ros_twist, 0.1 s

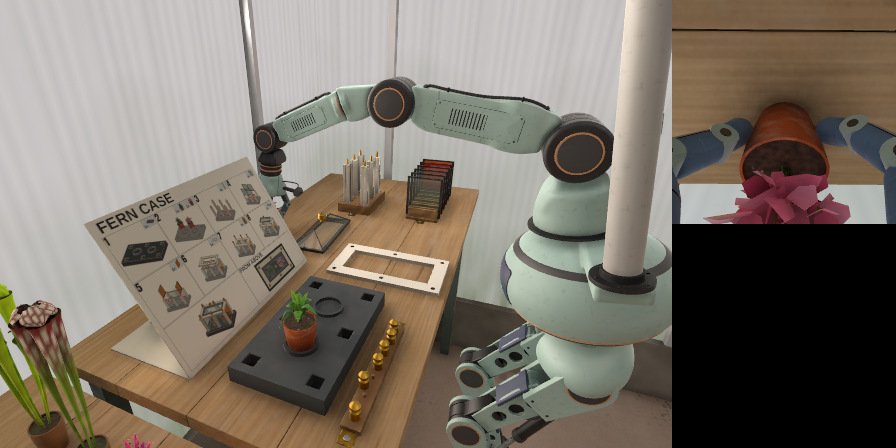R 704 0 40, 13 0 -99, 50 86 7, 51, tips 0 -33 147, 29 17 147, -29 17 147. Base. Camera 99 879 504, 37 -83 -42, -92 -40 -2

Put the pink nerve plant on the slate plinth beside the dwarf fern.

twist: {linear: {x: 0.000, y: 0.000, z: 0.000}, angular: {x: 0.00, y: 0.00, z: 0.00}}
gripper: {position: 0.035}
thumb: {thumb_x: 0.000, thumb_y: 0.017, thumb_z: -0.008}
index: {index_x: -0.028, index_y: -0.011, index_z: -0.009}
middle: {middle_x: 0.023, middle_y: -0.020, middle_z: -0.019}
cmd_vel: {linear: {x: 0.000, y: 0.000}, angular: {z: 0.00}}
